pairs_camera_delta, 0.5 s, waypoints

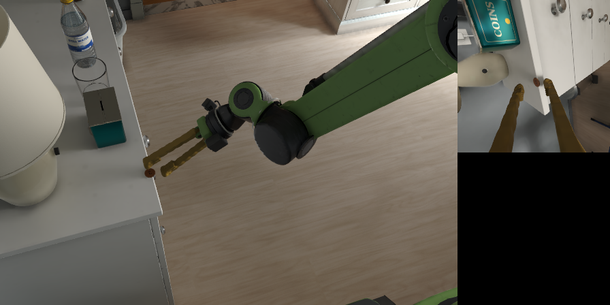R -157 29 985, -80 51 31, 52 32 79, 45. Camera 1722, 5 -56 -83

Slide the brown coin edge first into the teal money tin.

position x=-7 y=+6 z=+6 rotation rx=-2.3 ry=-6.0 rz=+3.7
